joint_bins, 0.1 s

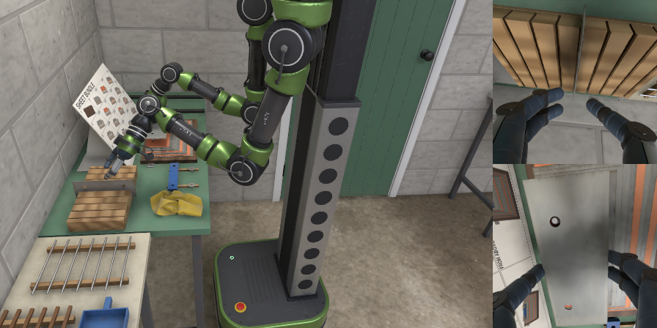R joints 20 -8 123 12 -76 165, 447 -325 875, 1 2 -100, -100 6 -1, 75, tips 0 -46 146, 12 46 147, -12 46 147. L joints -33 9 104 -52 -99 -61, 577 45 918, 61 -5 -79, 6 100 -3, 28, tips 0 23 146, 12 -22 147, -12 -22 147. Torso joints 622. Base. Camera 336 1022 1583, -16 -81 -56, -99 16 5

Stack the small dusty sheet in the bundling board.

128 128 127 128 129 127 121 128 128 128 128 128 128 128 128 128 128 128 128 128 128 128 58 128 128 128 128 128 128 128 128 128 128 128 128 128
